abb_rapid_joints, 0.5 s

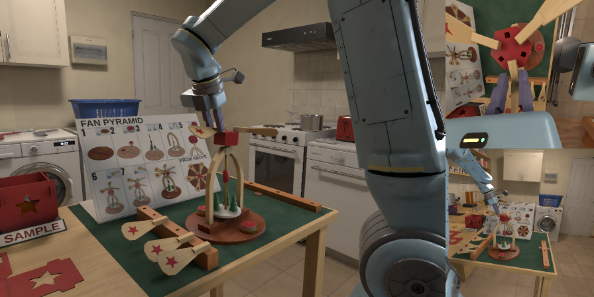R joints -24 9 -21 105 -44 77 -112, 485 -38 1127, 8 -39 -92, -98 -21 0, 20. Torso joints 486. Camera -36 407 1208, 74 -65 -19, -66 -75 1
MoveAbsJ [-23.8,8.8,-21.3,104.6,-43.9,76.6,-111.5], vmax, fine, tool0;
g_MoveTo 19.9;
Set_torso [486.2];

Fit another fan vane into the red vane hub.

MoveAbsJ [-25.5,3.3,-19.6,106.6,-42.3,81.6,-110.1], vmax, fine, tool0;
